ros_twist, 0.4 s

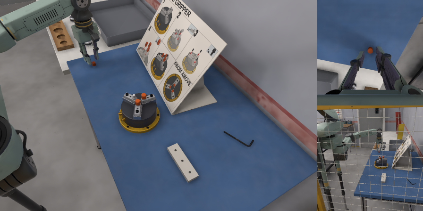R 542 460 39, 0 0 -100, -97 -24 0, 31. Camera 419 -334 601, 33 57 -75, 88 -47 4

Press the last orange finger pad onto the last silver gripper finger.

twist: {linear: {x: -0.001, y: 0.002, z: -0.034}, angular: {x: 0.00, y: 0.00, z: 0.00}}
gripper: {position: 0.028}
